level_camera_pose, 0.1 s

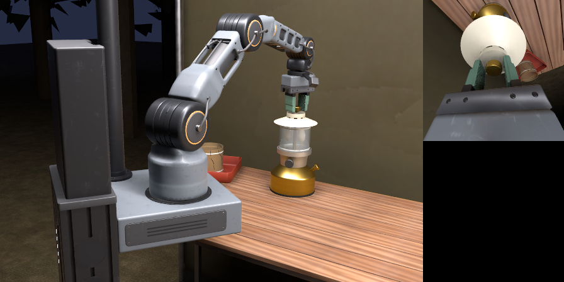R 276 306 1558, -1 100 0, -88 -1 -48, 37. Base. Camera 588, 0 26 97, 100 -1 0
R569576639499600500412499452037 B500500500

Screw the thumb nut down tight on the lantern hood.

R569577640499600499446499416038
